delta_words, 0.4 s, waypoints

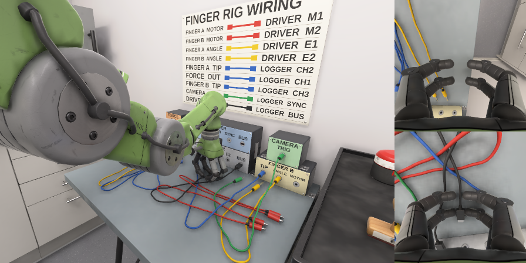R 44 372 602, 0 100 0, -63 0 78, 9, tips 18 -14 131, 18 12 130, -18 15 131, -18 -15 131. L -299 309 750, 0 100 0, -76 0 65, 21, tips 18 18 131, 18 -19 130, -18 -18 131, -18 18 131. Base. Camera 370, 0 32 95, 100 -1 0

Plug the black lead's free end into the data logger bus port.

R left 1 down 2 near 1 tipaway 0 close 9t500506500i500492500m500501500r500499500 L open 1i500500500m500500500r500500500 B500500500
